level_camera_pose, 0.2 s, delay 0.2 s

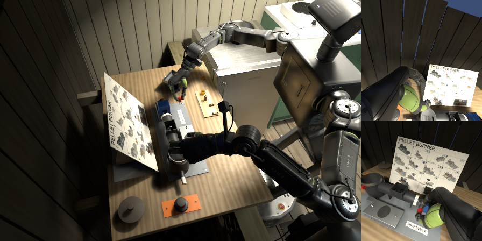R -10 813 813, 13 90 -41, -97 2 -25, 3, tips 15 34 124, 16 59 125, 6 45 63, -10 43 56, -22 42 51. L -1 631 446, -38 64 67, 87 0 49, 46, tips 15 -16 124, 23 -77 126, 6 -78 125, -10 -40 66, -22 -39 60. Base. Camera 970, 0 77 64, 100 0 0
R497703453513590459403502475003t500500500i500500500m500500500r500500500l500500500 L500658362462564567587500549046t500500500i500500500m500500500r500500500l500500500 B500500500

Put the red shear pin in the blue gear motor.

R480705447512590459403502475000t501510496i501490496 L500658361462564567587500549046m500499500r500500499l500500499
